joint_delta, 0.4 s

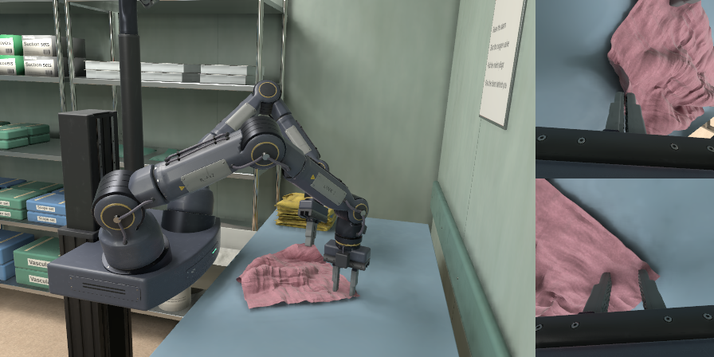R joints -23 72 4 65 -27 55 -34, 546 58 854, 0 0 -100, 97 -23 -1, 35. L joints 42 38 29 108 -15 40 -26, 422 225 901, 0 -47 -88, -34 -83 44, 2. Torso joints 563. Base. Camera 615 -1033 1409, -25 94 -24, 96 26 3

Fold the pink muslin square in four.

R502506498500498493501499 L500501500499500501500503 B500500500
